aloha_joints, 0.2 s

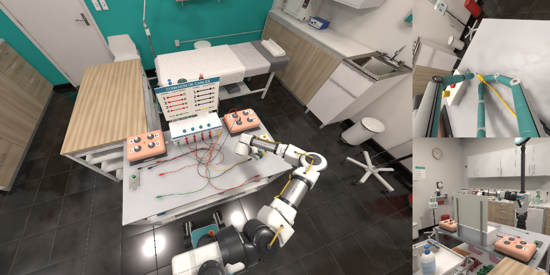R joints 114 65 -127 103 -128 98 129, 488 -571 20, 2 -76 -65, -2 65 -76, 22, tips 0 -26 199, 11 7 200, -11 6 199. Torso joints 264. Base. Camera 143 -29 976, 53 -14 -84, -27 -96 0
[1.981, 1.142, -2.218, 1.806, -2.235, 1.718, 2.251, 0.13, 0.000, -0.026, 0.199, 0.011, 0.007, 0.200, -0.011, 0.006, 0.199, 0.264, 0.000, 0.000, 0.000]

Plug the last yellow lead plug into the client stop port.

[1.968, 1.140, -2.219, 1.801, -2.240, 1.708, 2.258, 0.13, 0.000, -0.026, 0.199, 0.012, 0.007, 0.200, -0.012, 0.007, 0.199, 0.264, 0.000, 0.000, 0.000]
